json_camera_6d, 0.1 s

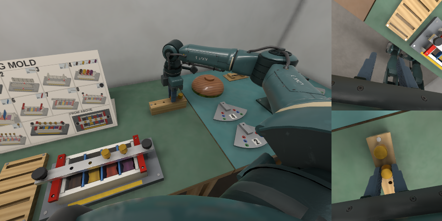R 29 -60 649, 1 72 69, 32 65 -69, 21. L -422 162 161, 0 72 69, 75 -46 48, 42. Base. Camera 470, 0 -72 -69
{"right": {"position": [0.029, -0.060, 0.649], "rotation": [0.948, -0.226, 0.223, 0.317, 0.652, -0.688], "gripper": 0.021}, "left": {"position": [-0.422, 0.162, 0.161], "rotation": [-0.663, -0.516, 0.542, 0.748, -0.461, 0.477], "gripper": 0.042}, "base": [0.000, 0.000, 0.000]}

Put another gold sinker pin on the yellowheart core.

{"right": {"position": [0.029, -0.064, 0.645], "rotation": [0.948, -0.226, 0.223, 0.317, 0.653, -0.688], "gripper": 0.000}, "left": {"position": [-0.422, 0.162, 0.161], "rotation": [-0.663, -0.516, 0.542, 0.748, -0.461, 0.477], "gripper": 0.042}, "base": [0.000, 0.000, 0.000]}
